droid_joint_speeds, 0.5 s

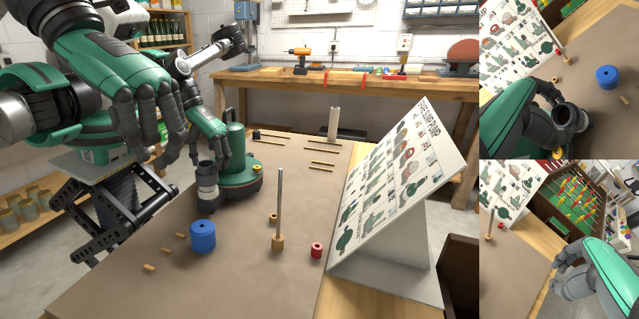R joints 101 68 -52 97 80 -93 20, 540 -354 1124, 0 0 -100, 100 8 0, 16, tips 15 32 124, 24 63 125, 6 62 125, -10 40 66, -22 39 59. L joints 125 17 -100 113 78 -77 98, 434 -82 962, -9 -7 -99, -100 5 9, 44, tips 15 -17 124, 24 -76 126, 6 -77 125, -10 -40 66, -21 -39 59. Torso joints 190. Base. Camera 757 -577 1254, -38 81 -43, 91 42 -3

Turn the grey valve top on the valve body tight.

[0.00, 0.00, 0.00, 0.00, 0.00, 0.00, 0.00, 0.83, 0.000, 0.000, 0.000, 0.000, 0.000, 0.000, 0.000, 0.000, 0.000, 0.000, 0.000, 0.000, 0.000, 0.000, 0.000, 0.00, -0.02, 0.00, -0.01, 0.00, -0.03, 0.04, 0.61, 0.000, 0.004, 0.001, 0.000, 0.003, 0.000, 0.000, 0.015, 0.000, 0.000, 0.000, 0.000, 0.000, 0.000, 0.000, 0.000, 0.000, 0.000, 0.000]
